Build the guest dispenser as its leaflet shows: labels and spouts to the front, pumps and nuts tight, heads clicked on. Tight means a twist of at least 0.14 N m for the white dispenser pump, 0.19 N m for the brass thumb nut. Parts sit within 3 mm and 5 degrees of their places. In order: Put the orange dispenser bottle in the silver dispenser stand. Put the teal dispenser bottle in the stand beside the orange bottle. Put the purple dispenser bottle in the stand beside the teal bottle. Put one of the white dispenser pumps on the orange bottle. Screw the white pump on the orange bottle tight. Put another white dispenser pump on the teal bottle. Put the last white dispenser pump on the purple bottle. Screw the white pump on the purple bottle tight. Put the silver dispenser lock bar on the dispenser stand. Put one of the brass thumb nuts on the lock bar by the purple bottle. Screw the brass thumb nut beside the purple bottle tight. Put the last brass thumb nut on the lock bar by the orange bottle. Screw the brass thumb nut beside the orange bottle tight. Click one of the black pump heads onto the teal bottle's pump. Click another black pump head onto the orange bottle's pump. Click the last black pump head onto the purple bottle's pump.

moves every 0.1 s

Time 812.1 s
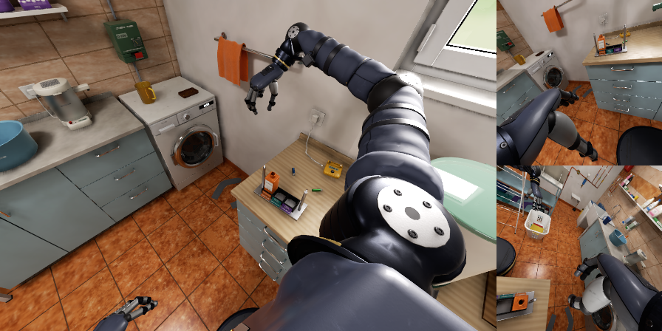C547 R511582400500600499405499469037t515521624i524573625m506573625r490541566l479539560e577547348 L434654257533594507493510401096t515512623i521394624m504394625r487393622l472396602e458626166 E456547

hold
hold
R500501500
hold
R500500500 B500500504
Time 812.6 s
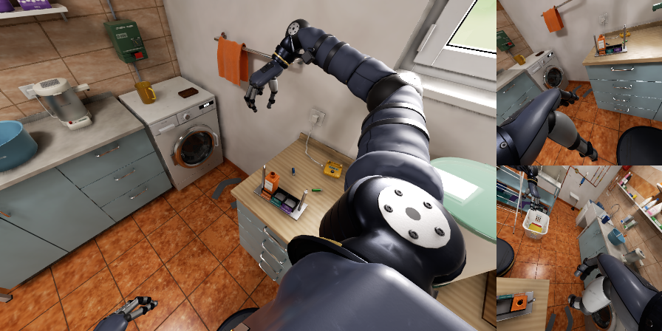C547 R511581400500600499405499470037t515521624i524573625m506573625r490541566l479539560e576546348 L434654257533594507493510401096t515512623i521394624m504394625r487393622l472396602e458626166 E456547

B500500517
B500500535
R497500499 L499500499 B500500550
B500500557
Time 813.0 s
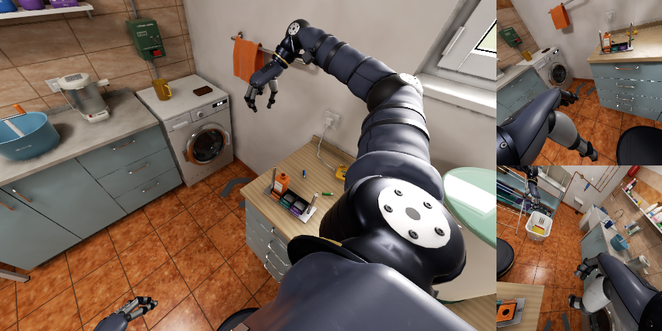C547 R511581400499600499405499470037t515521624i524573625m506573625r490541566l479539560e576546348 L434654257533594507493510401096t515512623i521394624m504394625r487393622l472396602e457626166 E456547

R496499499 B500500555
B500500544
R502500500 B500500527
R504500500 B498500509
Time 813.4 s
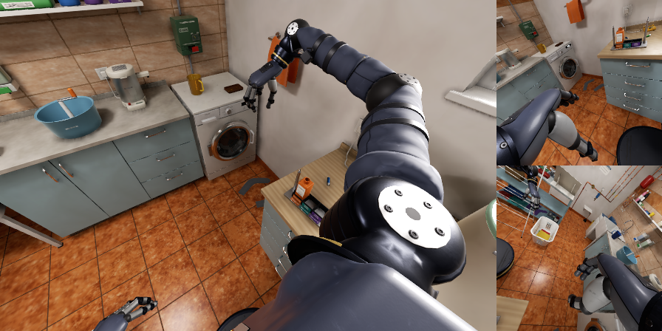C547 R511581400500600499405500470037t515521624i524573625m506573625r490541566l479539560e576546349 L435654257533594507493510401096t515512623i521394624m504394625r487393622l472396602e459626166 E456547

R505500500 B490500500
B478500498
B465500499
L503499496 B454500499
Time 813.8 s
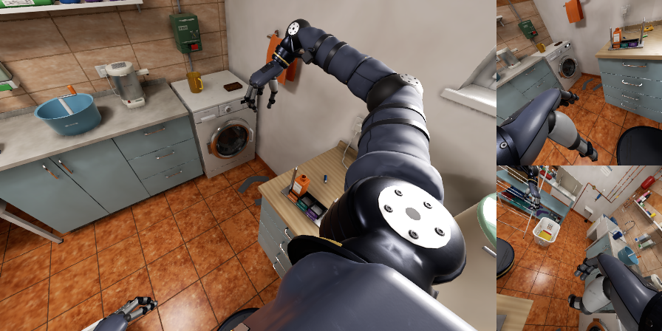C548 R511581400500600499405500470037t515521624i524573625m506573625r490541566l479539560e578546346 L435654256533594507493510401096t515512623i521394624m504394625r487393622l472396602e459626164 E456547

B446500499
B441500499
R501500500 B438500499
B438500499
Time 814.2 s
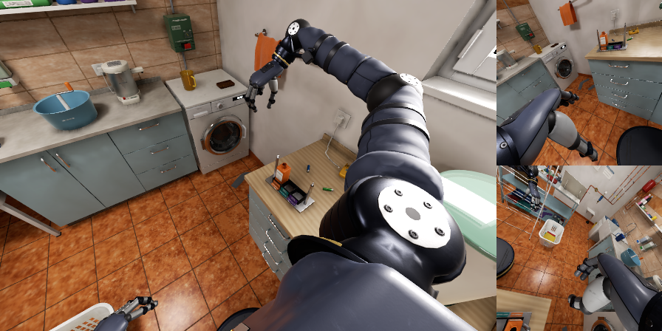C547 R511580400500600499405499470037t515521624i524573625m506573625r490541566l479539560e576546348 L434654257533594507493510401096t515512623i521394624m504394625r487393622l472396602e458626167 E456547

B442500500
B449500500
B458500500
B470500500
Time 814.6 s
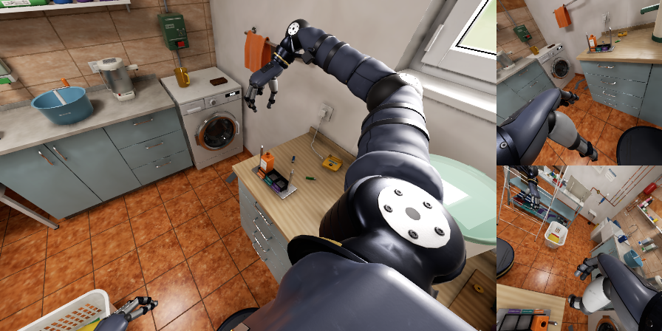C547 R511580401499600500405499470037t515521624i524573625m506573625r490541566l479539560e575546349 L434654257533594508493510401096t515512623i521394624m504394625r487393622l472396602e457626167 E456547

B483500500
B494500498
B500500492
B501500483
